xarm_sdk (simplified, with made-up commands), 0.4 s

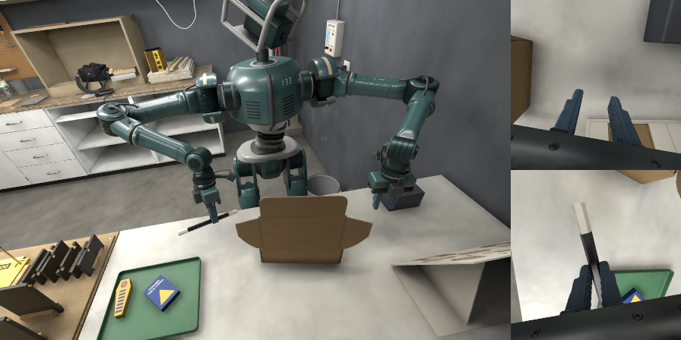R 389 -254 129, 25 1 -97, 91 35 23, 13. L 459 285 136, 0 1 -100, 19 98 1, 35. Base. Camera 926 -128 711, -79 4 -61, 13 99 -10
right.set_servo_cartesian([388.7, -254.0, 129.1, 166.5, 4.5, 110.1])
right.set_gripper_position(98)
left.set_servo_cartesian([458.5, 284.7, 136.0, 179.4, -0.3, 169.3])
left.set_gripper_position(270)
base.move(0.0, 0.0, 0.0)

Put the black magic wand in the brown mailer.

right.set_servo_cartesian([391.2, -163.3, 126.9, 163.8, 2.6, 94.1])
right.set_gripper_position(3)
left.set_servo_cartesian([458.9, 284.8, 136.1, 179.5, -0.4, 169.4])
base.move(0.1, 0.1, 0.0)
